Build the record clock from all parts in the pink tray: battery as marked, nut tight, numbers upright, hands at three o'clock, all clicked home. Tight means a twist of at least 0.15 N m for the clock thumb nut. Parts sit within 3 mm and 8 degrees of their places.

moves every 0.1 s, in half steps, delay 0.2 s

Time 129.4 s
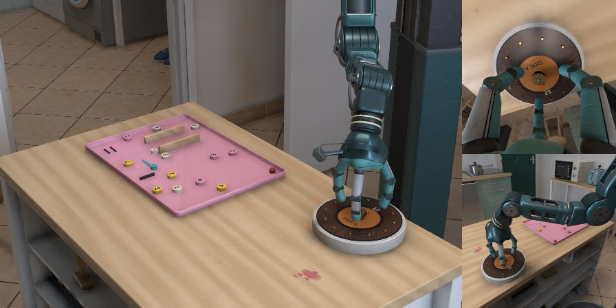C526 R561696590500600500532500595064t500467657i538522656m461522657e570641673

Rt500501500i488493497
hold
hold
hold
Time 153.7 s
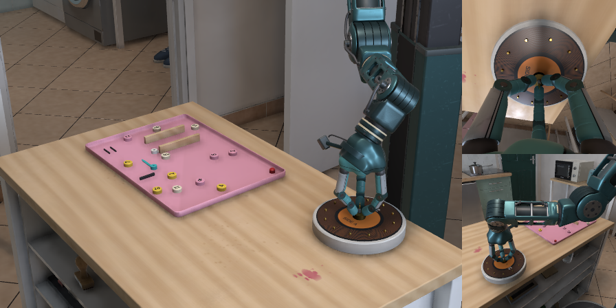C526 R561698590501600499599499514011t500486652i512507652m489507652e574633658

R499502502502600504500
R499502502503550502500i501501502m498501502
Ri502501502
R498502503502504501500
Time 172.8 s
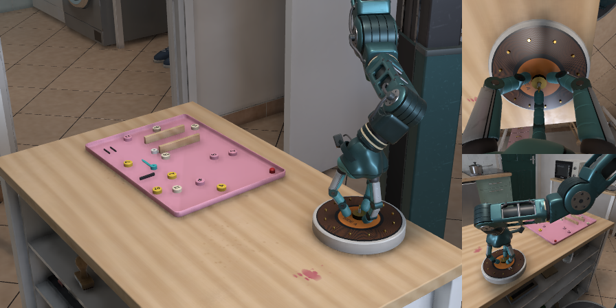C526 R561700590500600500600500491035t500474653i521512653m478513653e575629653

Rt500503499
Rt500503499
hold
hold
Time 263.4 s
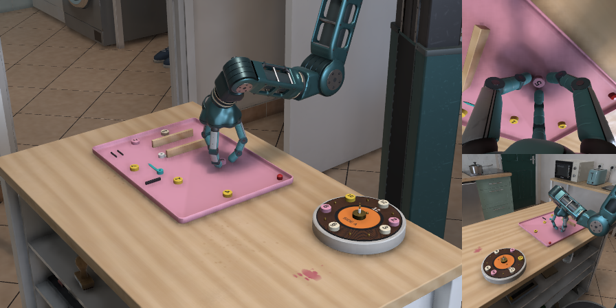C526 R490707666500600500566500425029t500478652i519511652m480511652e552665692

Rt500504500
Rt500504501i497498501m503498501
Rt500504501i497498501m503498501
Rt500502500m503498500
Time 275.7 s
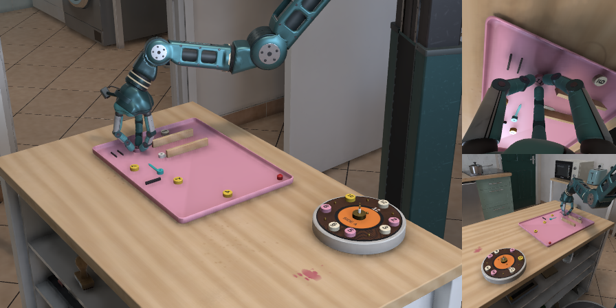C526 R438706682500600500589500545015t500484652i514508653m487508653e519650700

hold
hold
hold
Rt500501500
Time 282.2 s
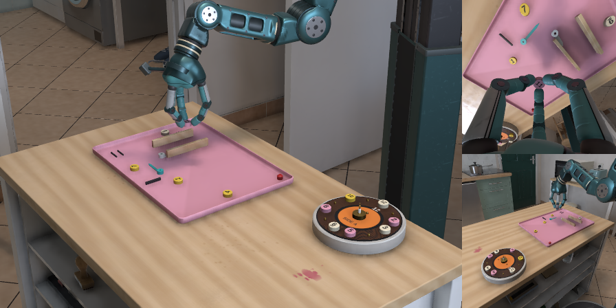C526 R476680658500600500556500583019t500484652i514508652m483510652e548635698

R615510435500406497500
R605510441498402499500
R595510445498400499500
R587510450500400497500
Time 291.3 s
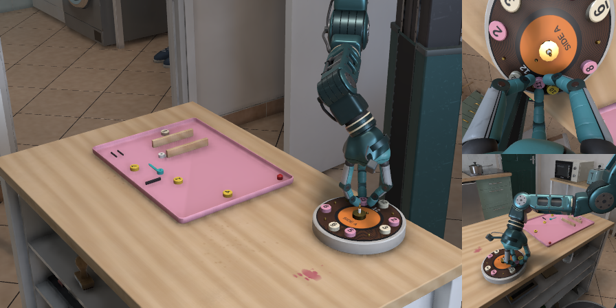C526 R566701604501600499416501554018t500484652i514508652m483510652e564633677

R499474504502494501500
R503460502500486500500i497498498
R509468504500462500500
R515486506500442500500
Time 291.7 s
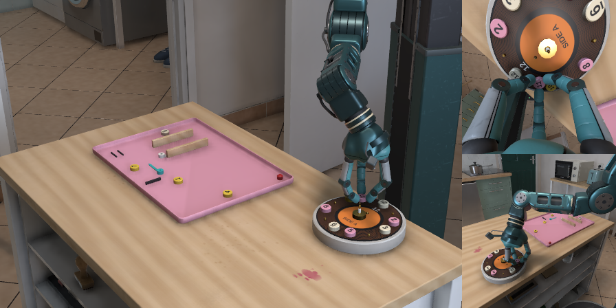C526 R565696605500600500414500551018t500484652i515508652m483510652e565633678

R516510505500444500500
R513528502500462500500
R507524500501480498500
hold
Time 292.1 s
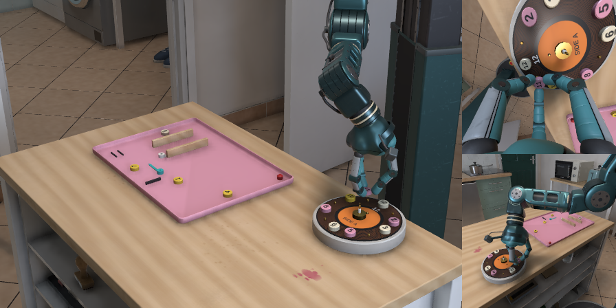C526 R568697605500600499402500518018t500484652i515508652m483510652e564631673

R502500501500500500500
hold
hold
R499502502500490500500
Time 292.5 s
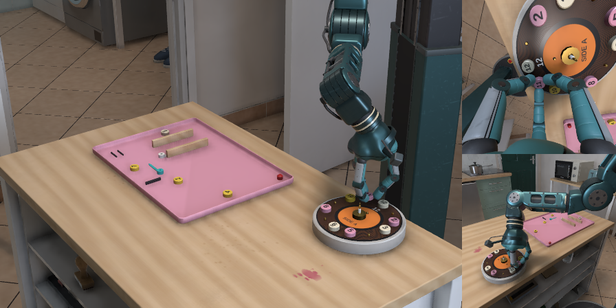C526 R569698606500600500401500515018t500484652i515508652m483510652e564631672

R499504502500482500500
R499508502500484500500
R499512502
hold
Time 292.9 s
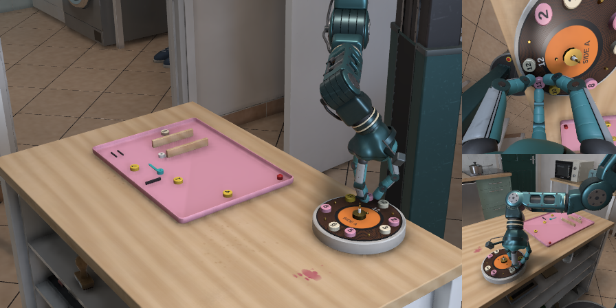C526 R569699606500600500400500507018t500484652i515508652m483510652e564630671

hold
hold
Rt500502499i499499499m502498499
R500500500t500499500i499500500m501500500
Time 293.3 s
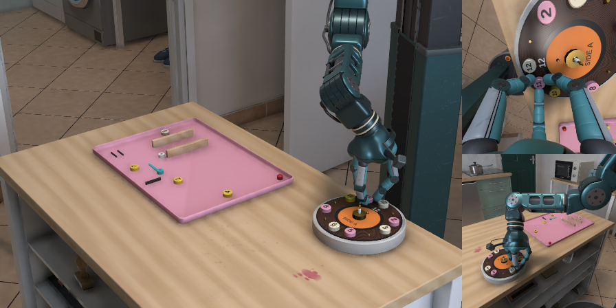C526 R569700606500600500400500506018t500484652i515508652m483510652e564630671

R500498500i501500500m499501500
R500496500t500498500i502501500m498501500
R500486500t500498500i502501500m498501500
R497476500t500497500i503502500m497501500
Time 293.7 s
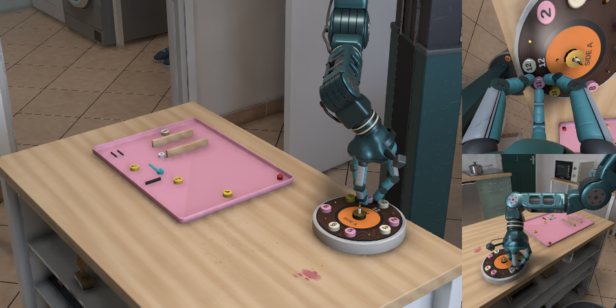C526 R569700606500600500400500506021t500483652i515509652m482510652e564630671

R484472505t500491500i508504500m493504500
R462474512500502500500t500490500i508505500m493504500
R427482521500506500500m495503500
R398490527500508500500i503502501m498501500
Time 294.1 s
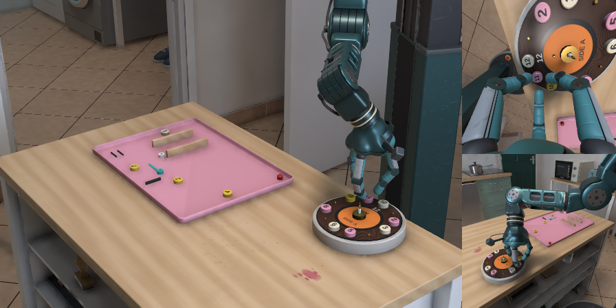C526 R567695607500600500400500506032t500476652i520512652m478513652e563631672

R380496531500508500500
R377496532502506501500
R379496533502506501500
R381496534502508501500
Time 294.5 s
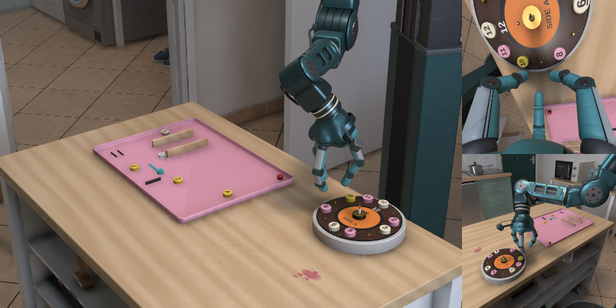C526 R546693612501600499401501511042t500471652i525515653m475515652e557631674

R379496533502508501500
R379496533502508501500
R379496533499508502500
R382496532499508502500
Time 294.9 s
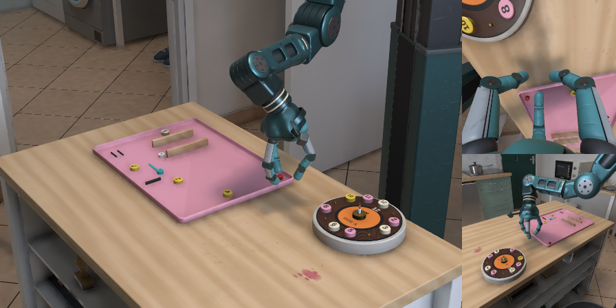C526 R518693620501600500401501517042t500471652i525515653m475515652e542626673

R394496529502506501500
R412496525502506501500
R449496515
hold
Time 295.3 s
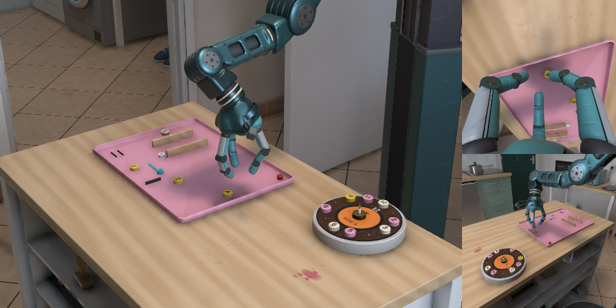C526 R498692625501600500402501521042t500471652i525515653m475515652e531620672

hold
R501500498
hold
hold
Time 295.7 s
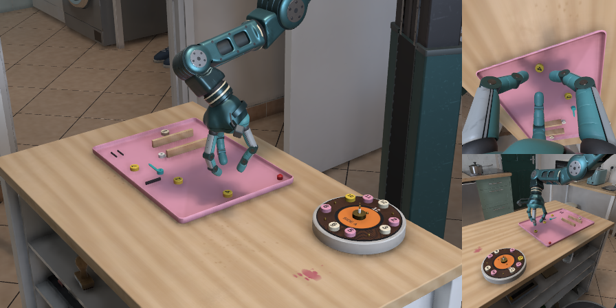C526 R494692627500600500403500522042t500471652i525515653m475515652e526616671

hold
hold
R502504501
R502518501e502520501
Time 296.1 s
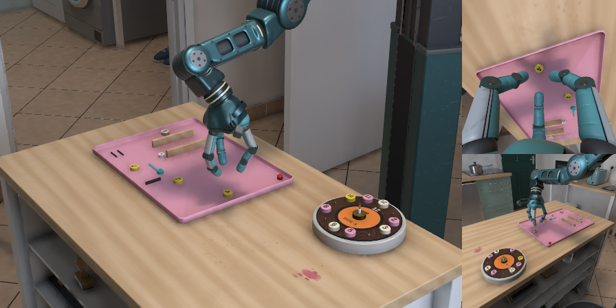C526 R494692627500600500403500522042t500471652i525515653m475515652e526616671

R500534500e502538501
R500546500e500548500
R498542499e500544500
R498530499e500532500
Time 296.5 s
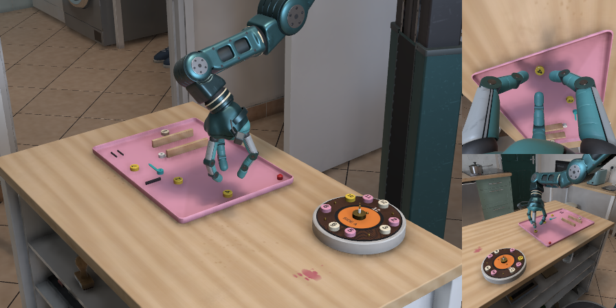C526 R494698627500600500403500523042t500471652i525515653m475515652e526622671

R500512500
hold
hold
hold
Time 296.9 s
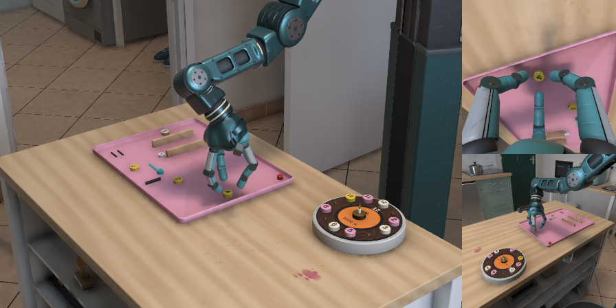C526 R494701627500600500403500522042t500471652i525515653m475515652e526626671

hold
R500512497t500504500i496498500m503498500
R500522497t500505500i495497500m504498500
R500524500t500505500i495497500m504498500
R500520500t500505500i495497500m504498500
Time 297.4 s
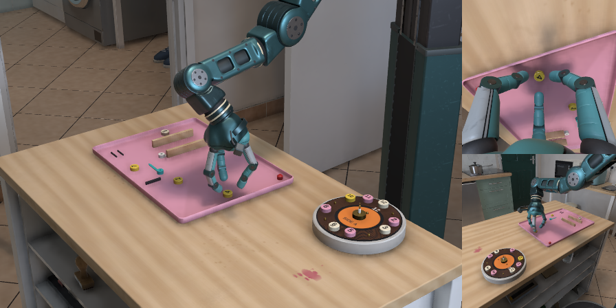C526 R494702626500600500403500523040t500472652i524514653m475514652e526625670

R498518499t500505500i495497500m504498500
R500516500t500505500i495497500m504498500
R500514500t500505500i495497500m504498500
R502516504t500505500i496497500m504498500
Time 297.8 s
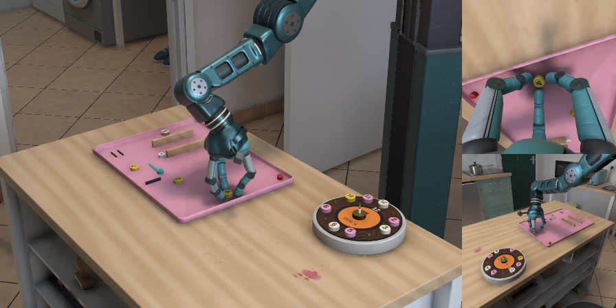C526 R494707626500600500403500522025t500479652i517510653m481511652e523622668

Rt500505500i496498500m504498500
Rt500501500i499499500m501499500
Rt500503498i496498497m504498498
hold
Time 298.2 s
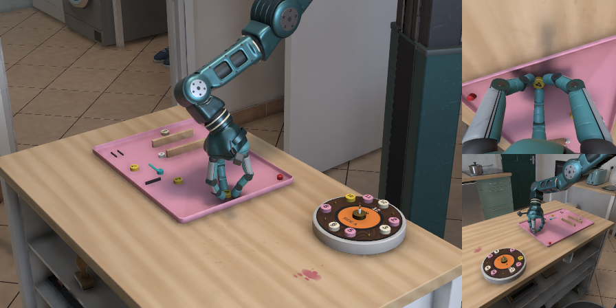C526 R493707626500600499403500522019t500483653i514508653m483510653e521620667

Ri496498498
hold
hold
R502504504
R502494504500500500500
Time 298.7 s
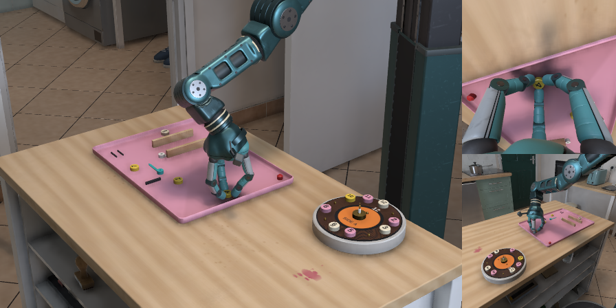C526 R493707626500600500403500522018t500483652i514508652m483510651e521620667

R503484502492500507500
R503478502485500514500
R505474506481498519500
R504466505478482526500
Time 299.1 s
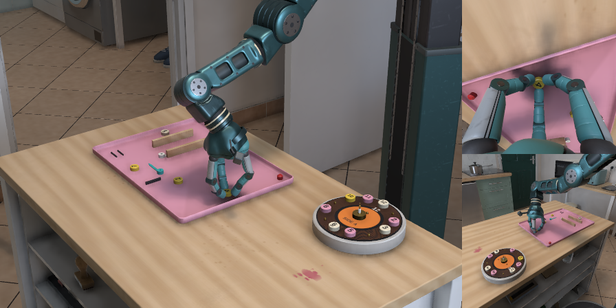C526 R493706626499600498403499522018t500483652i514508652m483510652e525625670

R505458504474460538500
R507456500477440548500
R508454499485428554500
R511456495493422557500
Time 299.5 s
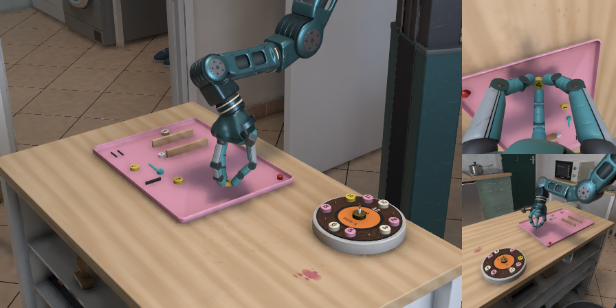C526 R494698626479595478402479506018t500483652i514508652m483510652e542640683

R516460492500420557500
R523466485509420556500
R528472479517422555500
R533482475526420549500
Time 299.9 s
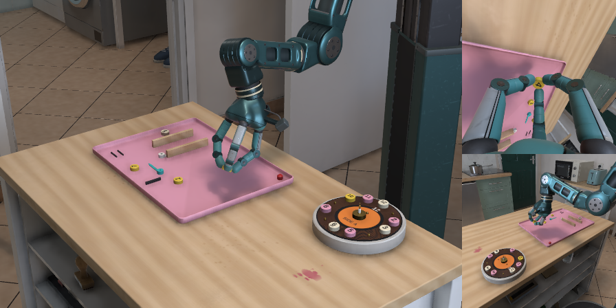C526 R496689625461582457428444459018t500483652i514508652m483510652e553645688

R536490472535420543500
R538498468542420534500
R536502467548420526500
R538506466553420516500
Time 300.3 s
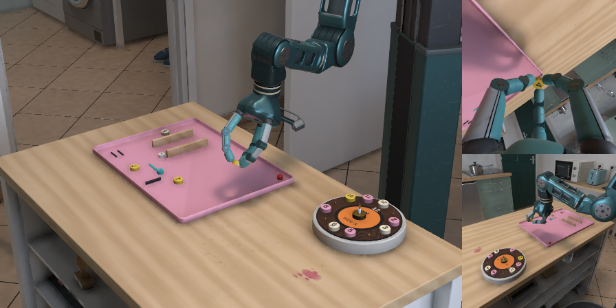C526 R503685619462578450483441421018t500483652i514508652m483510652e558645686

R538506466556422509500
R539508464556420501500
R542508464555418496500
R544510460553418492500
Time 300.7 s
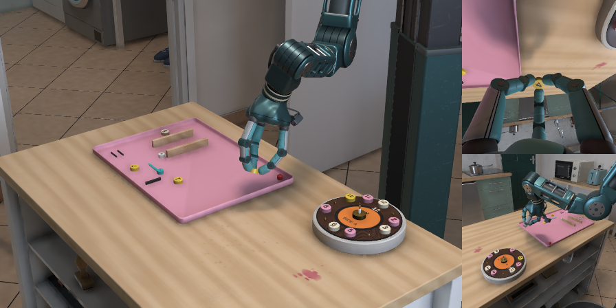C526 R510686614476589462531470410018t500483652i514508652m483510652e557642678

R547510460551418488500
R553508455540414490500
R561504451522408494500
R575502446510404497500
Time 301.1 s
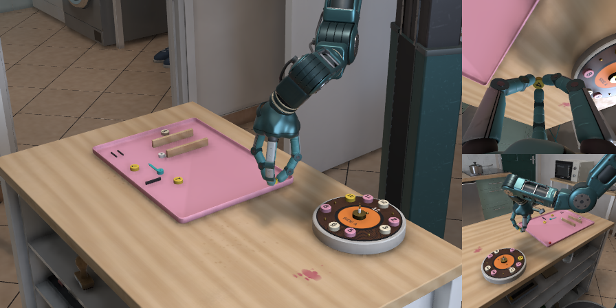C526 R521689605497600494581499442018t500483652i514508652m483510652e557633660

R584498440503402500500
R597498429500408500500
R605500421498416499500
R611502413498430499500
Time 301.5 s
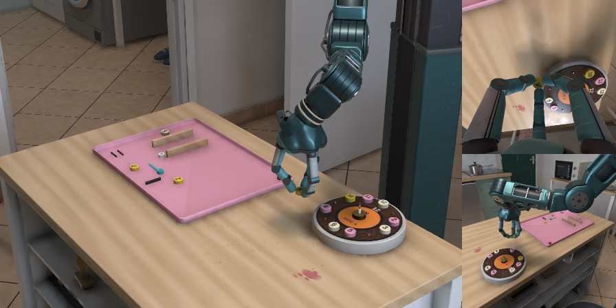C526 R534689595500600501600500497018t500483652i514508652m483510652e563633659

R610504415498444499500
R587530432498464499500
R554560457497482498500
R523556482
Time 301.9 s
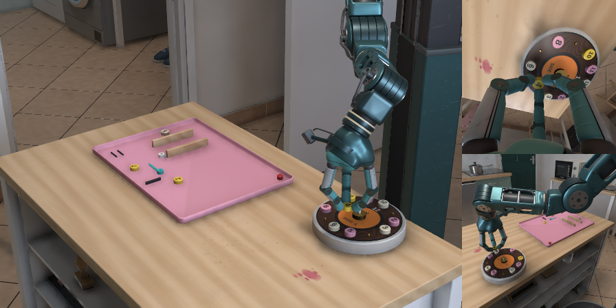C526 R558690577499600501586500550018t500483652i514508652m483510652e573626649

R506526495498500499500
hold
hold
hold
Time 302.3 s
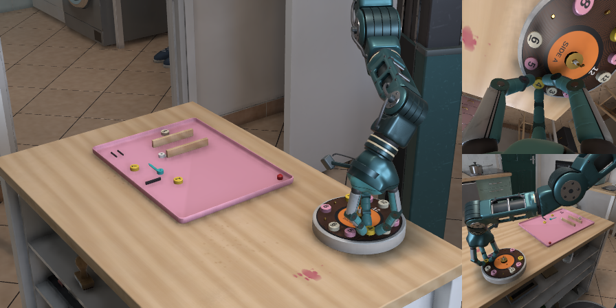C526 R563699573500600501584500555018t500483652i514508652m483510652e575622645

R499500502
hold
R499502502
R499506502
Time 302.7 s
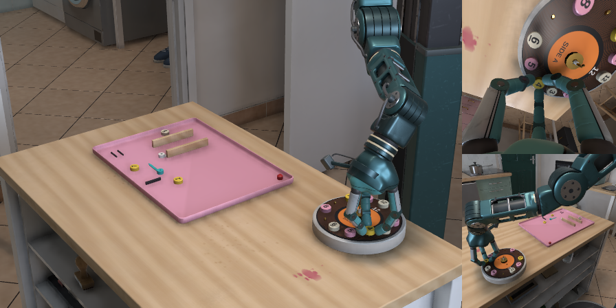C526 R563698573500600500584500554018t500483652i514508652m483510652e575622646

R499510502500498500500
R500510500
R500508500
hold
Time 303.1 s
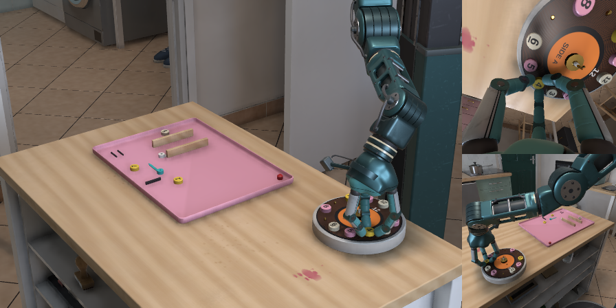C526 R563700573500600500584500555018t500483652i514508652m483510652e575622645

hold
R499500502t500502499i497499499
R500500500t500501500i499499500m501499500
R500498500t500499500i501500500m499500500
R500496500t500499500
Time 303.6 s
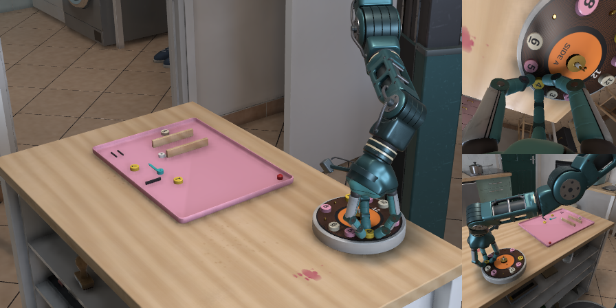C526 R563700573500600500584500555018t500483652i514508652m483510652e575622645

R500486500t500498500i502501500m498501500
R499474502500502500500t500498500i502501500m498501500
R492454507500510500500t500495500i505503500m496502500
R479444515500520500500t500491500i509505500m492504500
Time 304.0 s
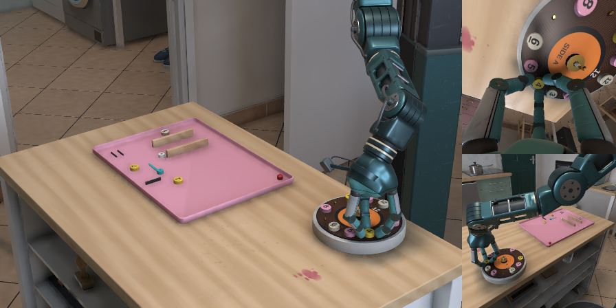C526 R563699573500600500584500555021t500482652i515508652m482510652e575622646

R444454539500534500500t500492500i508505500m494503500
R412476562500548500500
R392494577500556500500t500498500i503502500
R388500579500556500500
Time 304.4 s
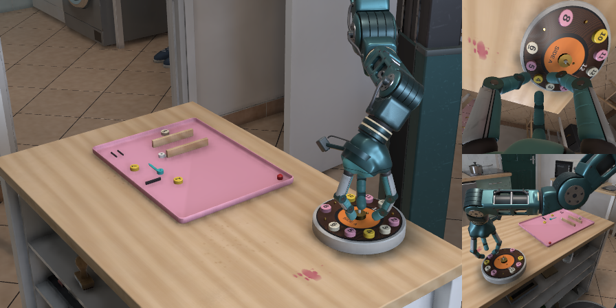C526 R556689578500600500592500539039t500472652i523513652m475514652e570629653

R389502580502556501500
R390500578502556501500
R392500577502556501500
R392500577501556498500
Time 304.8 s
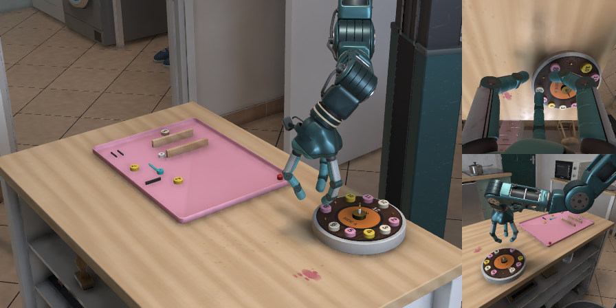C526 R536689592500600499600500505042t500471652i525514652m475515652e564633659

R390500578500556500500
R390500578502556501500
R390500578502556501500
R390498575502556501500
